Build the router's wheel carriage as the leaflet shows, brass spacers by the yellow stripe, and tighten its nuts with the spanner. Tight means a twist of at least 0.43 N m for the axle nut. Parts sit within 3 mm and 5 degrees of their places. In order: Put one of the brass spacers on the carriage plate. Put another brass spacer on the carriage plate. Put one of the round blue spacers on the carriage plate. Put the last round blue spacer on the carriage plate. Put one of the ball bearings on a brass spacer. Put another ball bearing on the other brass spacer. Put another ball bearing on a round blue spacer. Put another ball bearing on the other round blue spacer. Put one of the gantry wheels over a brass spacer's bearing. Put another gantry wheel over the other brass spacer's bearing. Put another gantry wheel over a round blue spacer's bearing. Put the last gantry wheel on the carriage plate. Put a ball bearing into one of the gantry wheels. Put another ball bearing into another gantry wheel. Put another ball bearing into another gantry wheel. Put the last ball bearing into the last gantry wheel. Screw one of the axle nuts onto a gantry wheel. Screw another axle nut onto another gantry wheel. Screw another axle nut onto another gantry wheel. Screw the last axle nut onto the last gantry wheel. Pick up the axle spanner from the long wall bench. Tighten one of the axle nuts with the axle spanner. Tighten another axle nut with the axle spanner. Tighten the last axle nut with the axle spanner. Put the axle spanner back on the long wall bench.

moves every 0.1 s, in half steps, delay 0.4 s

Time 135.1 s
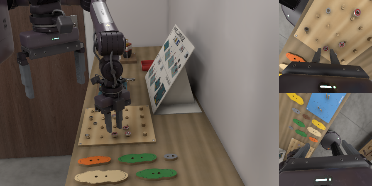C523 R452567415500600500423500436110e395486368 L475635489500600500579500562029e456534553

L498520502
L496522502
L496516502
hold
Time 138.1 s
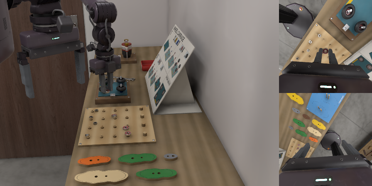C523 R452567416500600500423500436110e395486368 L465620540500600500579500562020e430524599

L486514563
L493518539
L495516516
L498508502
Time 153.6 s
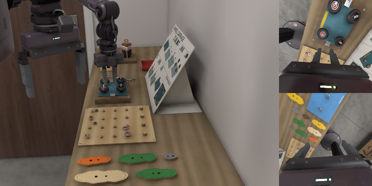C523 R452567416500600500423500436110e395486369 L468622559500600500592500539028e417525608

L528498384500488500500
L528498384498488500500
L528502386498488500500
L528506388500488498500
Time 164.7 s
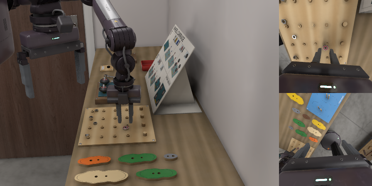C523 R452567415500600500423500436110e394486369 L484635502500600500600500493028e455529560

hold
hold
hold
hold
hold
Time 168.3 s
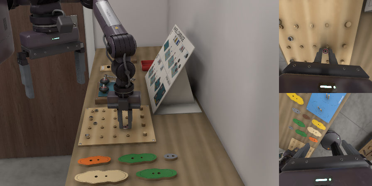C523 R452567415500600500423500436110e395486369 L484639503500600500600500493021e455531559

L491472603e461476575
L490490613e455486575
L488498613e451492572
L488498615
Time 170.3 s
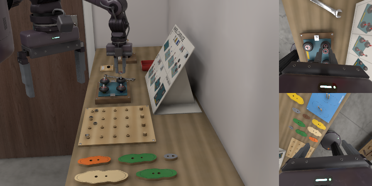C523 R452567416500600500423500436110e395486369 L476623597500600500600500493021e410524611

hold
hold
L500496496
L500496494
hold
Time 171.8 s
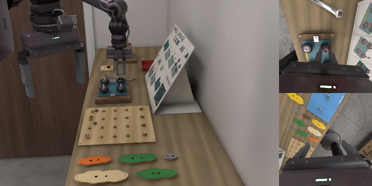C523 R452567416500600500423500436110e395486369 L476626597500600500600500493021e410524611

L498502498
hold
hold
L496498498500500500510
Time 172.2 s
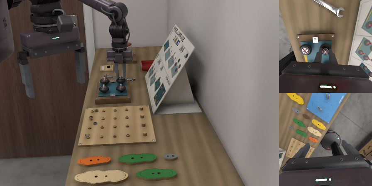C523 R452567416500600500423500436110e395486369 L476630597500600500600500493021e412525610

L496498498500500500507
hold
L498498498
hold
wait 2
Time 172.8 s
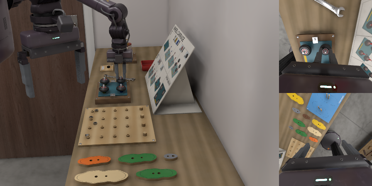C523 R452567416500600500423500436110e395486369 L476630597500600500600500493021e412525610

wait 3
L496478496
L495462488500498500500
L489462463500490500500
L483472435500482500492
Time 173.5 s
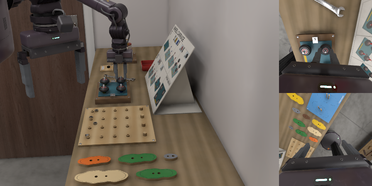C523 R452567416500600500423500436110e395486369 L476630597500600500600500493028e412525610

L478482411500478500500
L473490396500476500500
L472496392500474500500
L472498392500472500500
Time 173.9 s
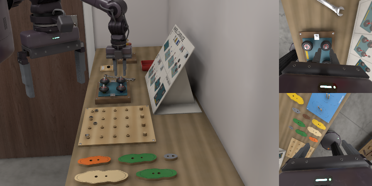C523 R452567416500600500423500436110e395486369 L475624593500600500600500497028e410525611

L470500392500472500500
L470500392500472500500
L472498392498472500500e563494459
L472498390498472500500
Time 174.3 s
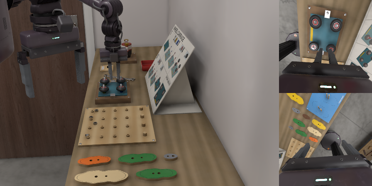C523 R452567416500600500423500436110e395486369 L470622572500600500599500515020e413525610

L472498392500472500500
L471502394500472500500
L473510396498474500500
L475522403498474500500e563516427
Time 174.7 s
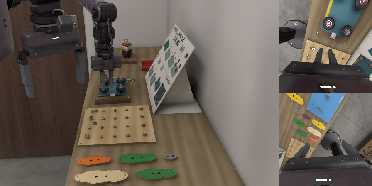C523 R452567416500600500423500436110e395485369 L464622549500600500594500535020e424524603

L479536425500476500500
L486546449500480500500
L492544474498488500500
L495536492498494500500
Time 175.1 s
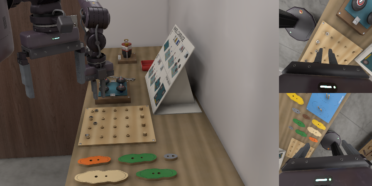C523 R452567415500600500423500436110e395485369 L459623525500600500585500553020e439527590

L498520500
L498506502500498500500
hold
L498498500
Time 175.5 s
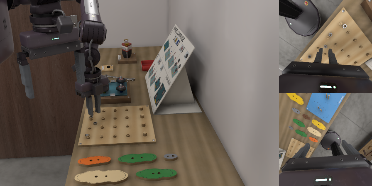C523 R452567415500600500423500436110e395486369 L456632512500600500576500565020e447532579

L498502500
L498514502
L498526502
L498530502
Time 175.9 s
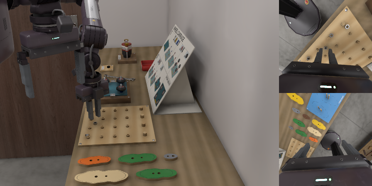C523 R452567415500600500423500436110e395486369 L456635512500600500575500566020e447534578

L498526502
L498514502
hold
hold
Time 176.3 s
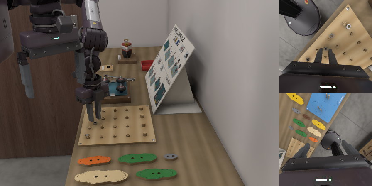C523 R452567415500600500423500436110e395486369 L456638512500600500575500566020e448536577

L498498500500500498488
hold
hold
hold
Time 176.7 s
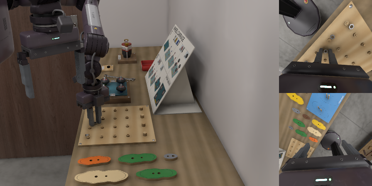C523 R452567415500600500423500436110e395486369 L456642512500600500575500566020e448538577

hold
hold
hold
hold
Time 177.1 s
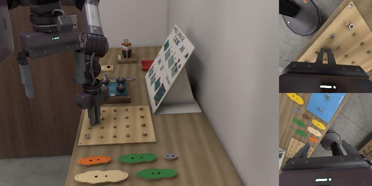C523 R452567415500600500423500436110e395486369 L456642512500600500575499566012e448538577

hold
hold
L498500504
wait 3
L498474502
L498446506500498500500e497470514
L499424520500494500500e488456531
L499416540500492502500e475452546
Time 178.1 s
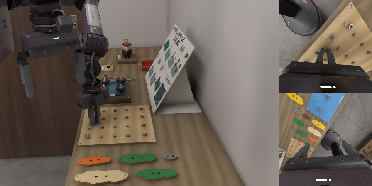C523 R452567415500600500423500436110e395486369 L456642513500600500575499566012e447538577

L501430570500490502500e456460565
L503452596500490500500e435474577
L504476610500490500500e421484582
L504492614500488500500
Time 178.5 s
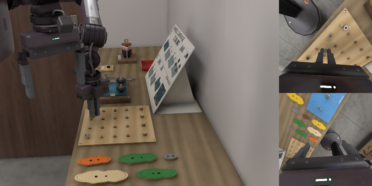C523 R452567415500600500423500436110e395486369 L456632514501600500574499568012e446532581

L504500614500488500500
L504500614502490500500
L504502608502490500500
L503504600500490500500
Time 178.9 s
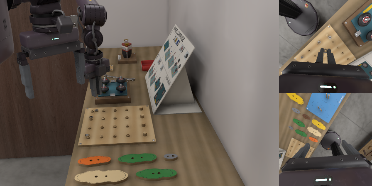C523 R452567415500600500423500436110e395486369 L457621533500600500568500573012e432526597

L502508584500492500500
L502512564502494500500
L503516536
L501516514
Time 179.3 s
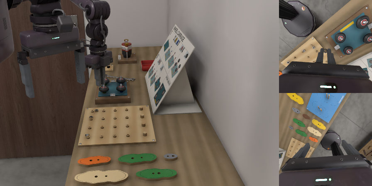C523 R452567416500600500423500436110e395486369 L458621558500600500562500579012e412527610

L498510504
hold
hold
hold
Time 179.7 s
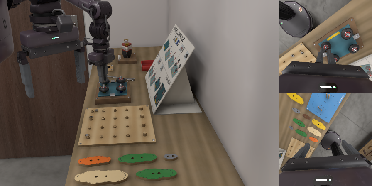C523 R452567416500600500423500436110e395486369 L459624573500600500558500581012e404528613

hold
hold
L498498496
hold
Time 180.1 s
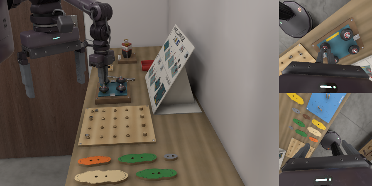C523 R452567416500600500423500436110e395486369 L459625573500600500558500581012e404528613

hold
hold
L500504498
L500508498
L498510498
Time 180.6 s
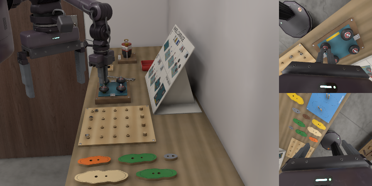C523 R452567416500600500423500436110e395486369 L459625573500600500558500581012e404528613

L498508498
L498508500
L498510500
hold
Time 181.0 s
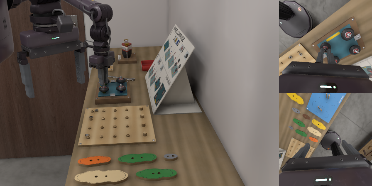C523 R452567416500600500423500436110e395486369 L459626573500600500558500581012e405528613

hold
hold
hold
L498500500500540500500
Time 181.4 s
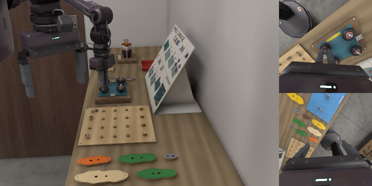C523 R452567416500600500423500436110e395486369 L459629573500600500558500581012e405529612

L498500498500584500500e506494500
L498500498500600500500
L498500500500600500500
L496500500500600500500
L496500500500600500500
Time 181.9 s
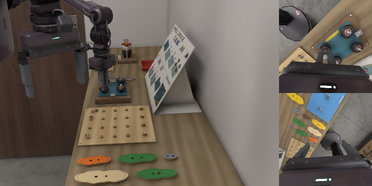C523 R452567416500600500423500436110e395486369 L459629573500600500574500567012e405529612

Re502498502 L498500500500600500500e506494498
L498500500500600500500
L498500500500600500500
L498500500500600500500
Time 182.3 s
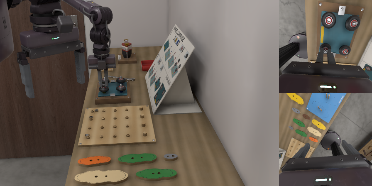C523 R452567416500600500423500436110e395485369 L459629572500600500600500497012e405528612

L498500500500600500500
L498500500500600500500
Re502498502 L498500500500602500500e506492498
L498500500500602500500
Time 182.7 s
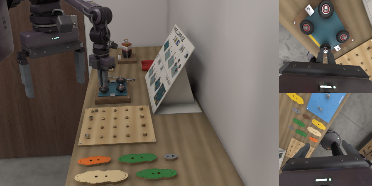C523 R452567416500600500423500436110e395485369 L459629573500600500571500429012e405528612

L498498500500600500500
L498498500500600500500
L498498500500600500500
L498498500500600500500
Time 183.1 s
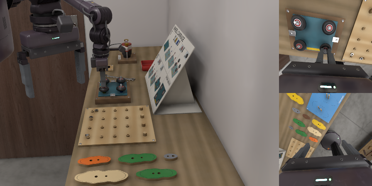C523 R452567416500600500423500436110e395485369 L459629573500600500502500400012e405527612

L498498500500600500500
L498498500500600500500
L498498500500602500500
L498498500500594500510
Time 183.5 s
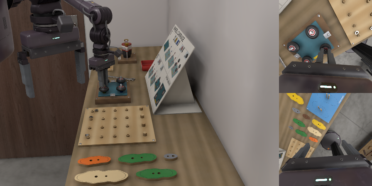C523 R452567416500600500423500436110e395485369 L459629573500600500432500426012e405527613

L498498498500558500507
L498498498500520500500
hold
hold
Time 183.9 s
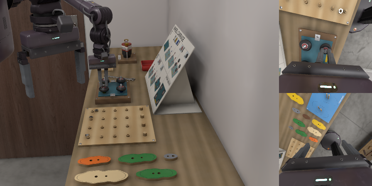C523 R452567416500600500423500436110e395485369 L459629573500600500400500493012e405527613

hold
hold
hold
L498498500500456500500
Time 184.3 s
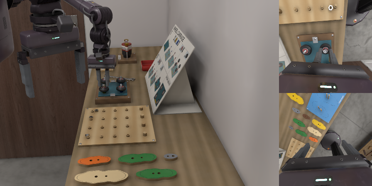C523 R452567416500600500423500436110e395485369 L459629573500600500401500510021e405527612

L498498498500412500500
L498500498500394500500
Re502498502 L498500498500394500500e506498498
L498498500502394500500
L498498498502394500500
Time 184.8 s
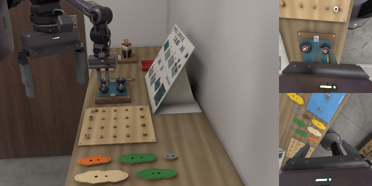C523 R452567416500600500423500436110e395485369 L459629573500600500401500487019e405527612

L496498498500394500500
L498498500500394498500
L498498500500394500500
L500498498500394500500e508498499
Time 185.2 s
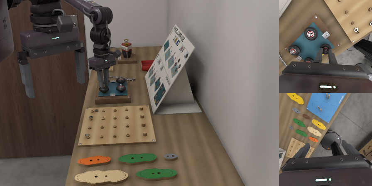C523 R452567416500600500423500436110e395485369 L459629573500600500440500420019e406527612

Re504508498 L498500498500394500500
L498498498500394500500
L498498498500394500500e506500500
L498498500500394500500
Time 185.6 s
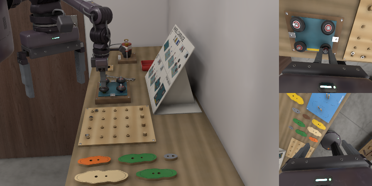C523 R452567416500600500423500436110e395485369 L459629573500600500517500401019e405528613

L498498500500394500500
L496500500500394500500
L498498498502394500500
L498498498500394500500
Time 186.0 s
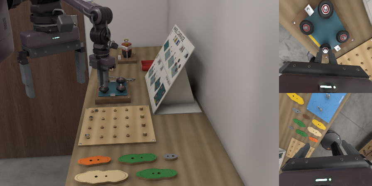C523 R452567416500600500423500436110e395486368 L459629573500600500583500444019e405529613

L500498498500394500500e508498499
L498500500500392500500
L498498500500394500500
L496498500500394500500
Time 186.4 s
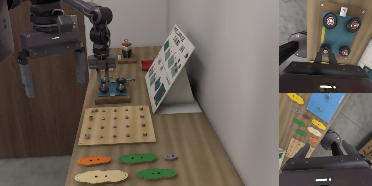C523 R452567416500600500423500436110e395486368 L459629573500600500598500520019e405529613

L498498498500394500500
L498498498500394500500e508498499
L498498498500394500500
L500498498500400500500
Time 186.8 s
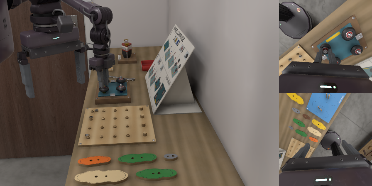C523 R452567416500600500423500436110e395486368 L459629573500600500553500585019e404529613

L498500500500438500500
hold
hold
L498498498500500500491
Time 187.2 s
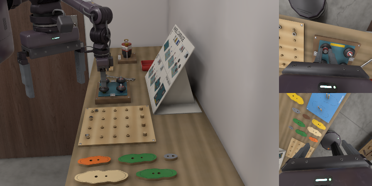C523 R452567416500600500423500436110e395486368 L459629573500600500476500597019e405529613

hold
hold
hold
hold
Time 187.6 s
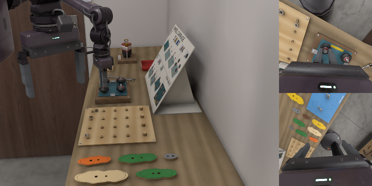C523 R452567416500600500423500436110e395486368 L459629573500600500459500591019e405530613

hold
L498498500500544500500
L498498500500590500500
L498498500500606500500
L498498500500606500500e504494502
L498498498500606500500
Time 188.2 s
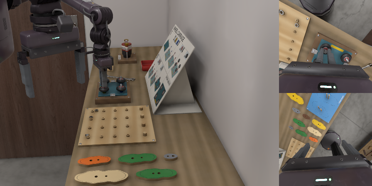C523 R452567416500600500423500436110e395486368 L459629573500600500459500591012e405530613

L498498498500606500500
L498498498500606500500
L498498500500606500500
L498498500500606500500e504494502
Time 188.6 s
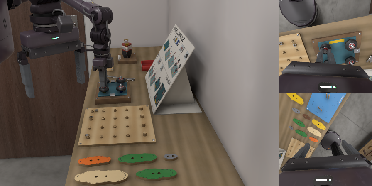C523 R452567416500600500423500436110e395486368 L459629573500600500530500595012e405529613

L498498500500606498500
L498498500500606500500
L498498500500606500500
L498498500500606500500
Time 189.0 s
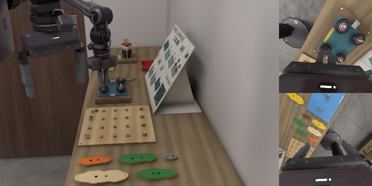C523 R452567416500600500423500436110e395486368 L459629573500600500590500544012e405529613

L498498498500606500500e506496500
L498498500500606500500
L498498500500606498500
L498498500500606498500
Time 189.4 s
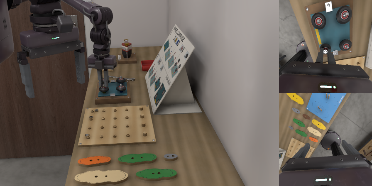C523 R452567416500600500423500436110e395486368 L459629573500600500594500466013e405529613

L498498500500606500500e508494499
L498498500500606500500
L498498498500606500500
L498498500500606500500
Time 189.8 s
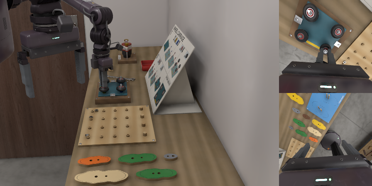C523 R452567416500600500423500436110e395486368 L459629573500600500541500409013e405529613

L498498500500606500500
Re502498502 L498498500500606500500e506492498
L498498500500606500500
L498498500500606500500
